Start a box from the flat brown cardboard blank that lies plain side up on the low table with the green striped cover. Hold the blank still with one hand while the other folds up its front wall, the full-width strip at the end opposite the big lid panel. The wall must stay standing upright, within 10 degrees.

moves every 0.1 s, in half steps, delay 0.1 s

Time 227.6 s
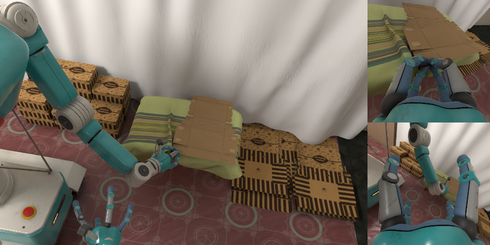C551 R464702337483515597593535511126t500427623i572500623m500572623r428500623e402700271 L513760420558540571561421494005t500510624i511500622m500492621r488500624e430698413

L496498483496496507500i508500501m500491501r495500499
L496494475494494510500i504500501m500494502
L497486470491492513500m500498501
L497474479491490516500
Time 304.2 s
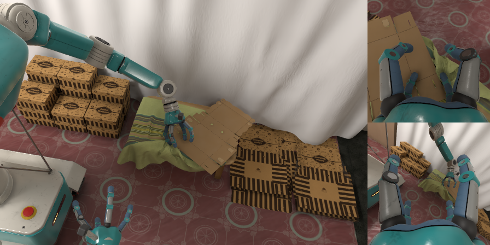C551 R464701337483515597593535511126t500427623i572500623m500572623r428500623e402700271 L519756433531569435457449426079t500548623i547500623m500455623r454500623e439684474

Lm500494500
hold
Lm500493501r491500500
Lr491500500
L494504500t500507500i507500500m500485500r484500499
L493500496500500503500t500515500i516500500m500474498r473500497
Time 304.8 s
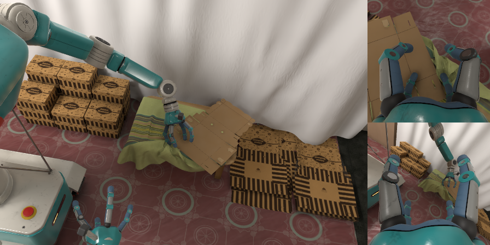C551 R464701337483515597593535511126t500427623i572500623m500572623r428500623e402700271 L519756433531569435457449426080t500548623i547500623m500454623r453500623e439684474

L491500495t500515500m500471497r470500496
L490502496m500471495r473500495
L489508498m500475494r478500494
L489510498m500479493
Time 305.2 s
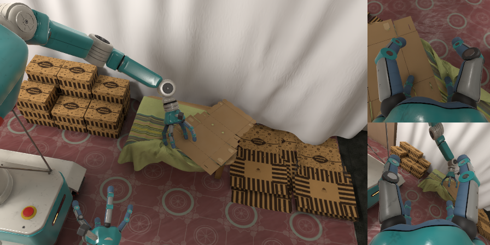C551 R464701337483515597593535511126t500427623i572500623m500572623r428500623e402700271 L519754431530569435457449426111t500563623i562500623m500438624r434500623e439683476

L489512498m500481493r486500495
L487512499r489500496
L487512499m500486495r492500497e499500502
L489510498m500489495r494500497
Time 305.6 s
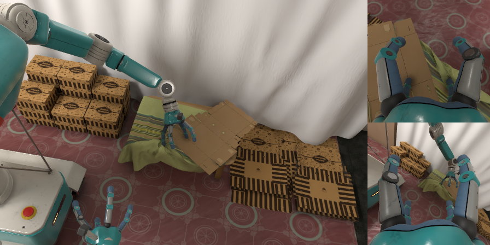C551 R464701337483515597593535511126t500427623i572500623m500572623r428500623e402700271 L518753430530570435457449425120t500564623i563500623m500431622r428500622e438683477

L489510498m500491496r496500498
L489510501497500503500m500493497r498500499
Lm500495498r501500500
Lm500497499r502500500
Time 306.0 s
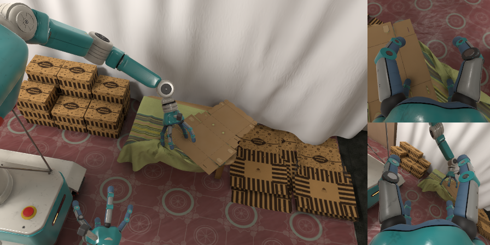C551 R464701337483515597593535511126t500427623i572500623m500572623r428500623e402700271 L518753430530570435456449426123t500564623i563500623m500428621r428500621e438682477

Lm500499500r504500501
Lm500501500r504500501
Lm500501501r504500501
Lm500502501r504500501
L493508499m500503501r504500501
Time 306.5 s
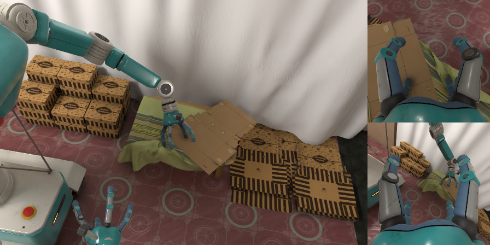C551 R464701337483515597593535511126t500427623i572500623m500572623r428500623e402699271 L517753430531570435456450425120t500564623i563500623m500430621r433500622e438682478

Lm500504501
Lm500505501
Lm500504501
Lm500502501
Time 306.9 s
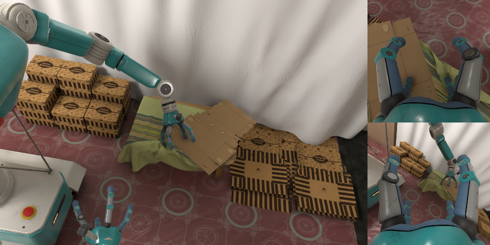C551 R464701337483515597593535511126t500427623i572500623m500572623r428500623e402699271 L517754430530570435456450425115t500564623i563500623m500436622r436500623e438683478

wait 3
Lm500497500
Lm500496500
Lm500495500
Le504496501
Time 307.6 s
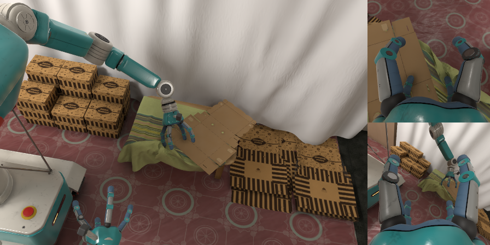C551 R464701337483515597593535511126t500427623i572500623m500572623r428500623e402699271 L517754430530570435457449426111t500564623i563500623m500439624r437500623e438683477

Lm500494499e512488505
L496506499e516482506
Lm500493498e517480505
Le517482502
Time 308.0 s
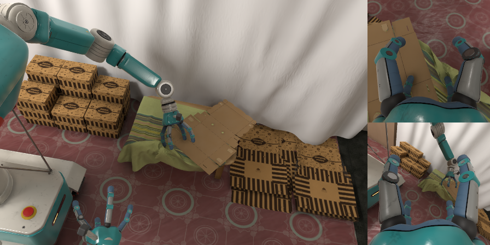C551 R464701337483515597593535511126t500427623i572500623m500572623r428500623e402700271 L517754430530570435457449425111t500564623i563500623m500439624r437500623e440680479

L496502499t500496500i497500500m500498499r504500500e516484500
L494486500t500488500i489500500m500509499r512500500e509478511
L496468499t500488500i489500500m500511500r512500500e501472523
L501466487497488497500t500490500i489500500m500511500r512500500
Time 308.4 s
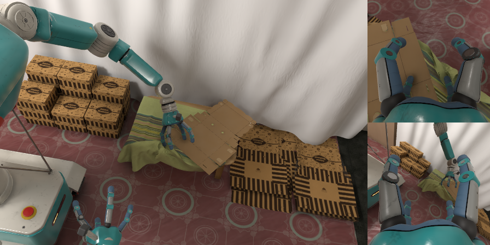C551 R464702337483515597593535511126t500427623i572500623m500572623r428500623e402699271 L517753430530570435457449425107t500559623i560500623m500440623r440500623e443675481

L501482477495474493500t500495500i489500500m500512500r512500500
L501492472495466490500t500496500i489500500m500512500r512500500
L502494467495464490500t500496500i488500500m500512500r512500500
L502496464494464489500t500494500i488500500m500512500r512500500
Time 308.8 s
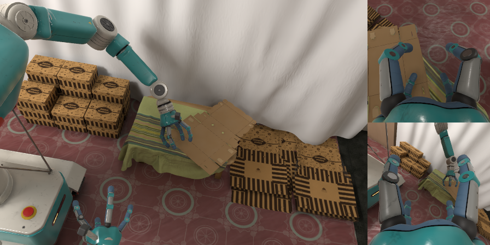C551 R464701337483515597593535511126t500427623i572500623m500572623r428500623e402700271 L517749426543567439467449421082t500549623i546500623m500454623r455500623e442671486

L502500464494464489500t500492500i488500500m500512500r512500500e551462478
L504502471495462490500t500491500i488500500m500512500r512500500
L507508474497462492500t500488500i487500500m500512500r512500500
L508510473496464489500t500488500i488500500m500511500r510500500
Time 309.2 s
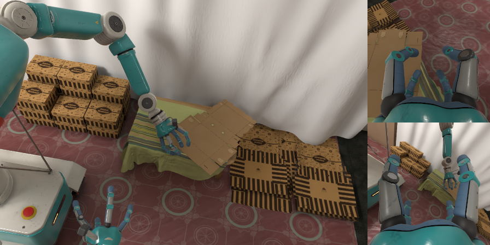C551 R464701337483515597593535511126t500427623i572500623m500572623r428500623e402700271 L519749419563560451486447416060t500541623i533500623m500468623r468500623e451664482

L508512473496464489500t500488500i494500500m500506500r505500500
L508516475496462489500t500488500i495500500m500505500r504500500
L510518477496462489500t500493498i488500496m500512496r512500496
L511520478496464489500t500498500i498500500m500502500r502500500
